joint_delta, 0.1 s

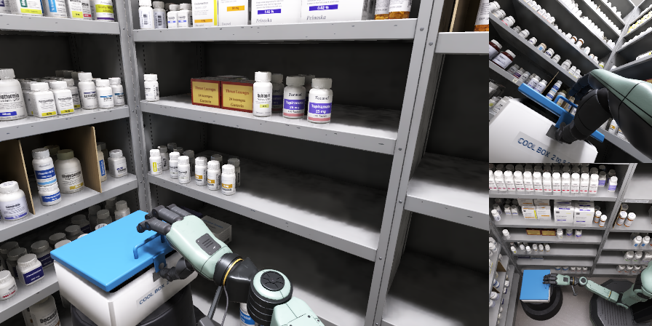R joints 24 -5 104 91 -24 -88, 658 -120 543, 88 0 -47, 47 0 88, 86, tips 19 3 149, 27 108 150, 5 108 150, -16 109 145. Torso joints 221. Camera 189 234 936, 54 -77 -34, -82 -57 1

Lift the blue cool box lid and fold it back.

R497510550368498644499t500502500m500500500r500500500
